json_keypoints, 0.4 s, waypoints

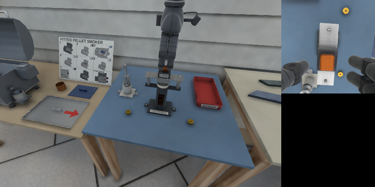R 608 112 272, 0 0 -100, -99 -17 0, 66, tips 0 -44 176, 15 44 178, -15 44 178. Base. Camera 133 29 507, 70 29 -65, 37 -93 0
{"arm": {"points": [608.4, 111.8, 392.1, 650.2, 119.5, 272.0, 565.6, 105.1, 272.3], "thumb": [0.0, -44.4, 176.4], "index": [15.2, 43.9, 177.6], "middle": [-15.2, 44.1, 177.5]}, "base": [0.0, 0.0, 0.000]}

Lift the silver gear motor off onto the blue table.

{"arm": {"points": [610.9, 109.2, 376.5, 653.0, 116.1, 256.4, 568.7, 101.8, 256.5], "thumb": [0.0, -45.0, 176.2], "index": [15.2, 44.2, 177.5], "middle": [-15.2, 44.3, 177.5]}, "base": [0.0, 0.0, -0.001]}
